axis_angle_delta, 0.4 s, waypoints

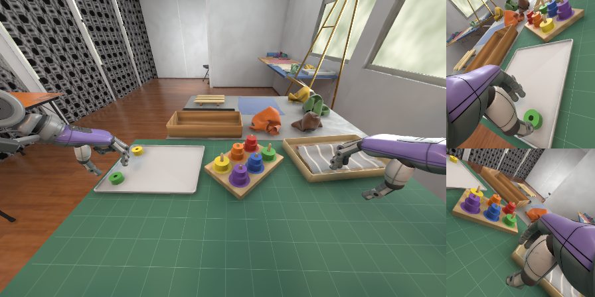R 433 -275 122, 16 7 -98, 92 36 18, 60, tips 15 9 125, 21 84 125, 4 84 125, -13 85 122. L 528 322 67, 0 0 -100, -69 72 0, 48, tips 14 -15 125, 24 -78 126, 6 -79 125, -10 -40 66. Base. Head 0 37. Camera 219 0 364, 80 0 -60, 0 -100 0

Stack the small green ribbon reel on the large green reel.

right position: 0.0 0.0 0.0; thumb: 0.0 0.0 0.0; index: 0.0 0.0 0.0; middle: 0.0 0.0 0.0; ring: 0.0 0.0 0.0
left position: -0.1 0.5 -4.5; rotation: 0.90 -0.06 0.43 0.1; gripper: 4.8; thumb: 0.0 0.0 0.0; index: 0.0 -0.1 0.0; middle: 0.0 0.0 0.0; ring: 0.0 0.0 0.0
base: 0.0 0.0 0.0
head: 0.1 0.0
